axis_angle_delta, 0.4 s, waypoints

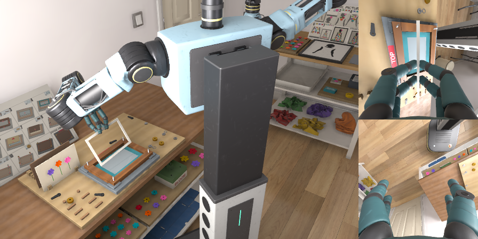R 341 -369 425, 0 0 -100, 0 100 0, 112, tips 19 -66 131, 19 66 131, -19 66 131, -19 -66 131. L 364 335 181, -41 -26 -87, -79 -37 48, 0, tips 18 7 130, 19 -8 131, -19 -7 130, -19 7 130. Base. Camera -734 470 904, 76 -34 -55, -43 -90 -4

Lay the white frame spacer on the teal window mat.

right position: 0.0 0.0 0.0; rotation: -0.30 -0.95 -0.05 0.1; thumb: 0.0 0.0 0.0; index: 0.0 0.0 0.0; middle: 0.0 0.0 0.0; ring: 0.0 0.0 0.0
left position: -3.8 -1.8 -0.9; rotation: -0.56 0.83 0.00 8.8; thumb: 0.0 -1.8 -1.0; index: 0.0 2.9 -1.9; middle: 0.0 2.7 -1.8; ring: 0.0 -2.8 -1.9
base: 0.0 0.0 0.0
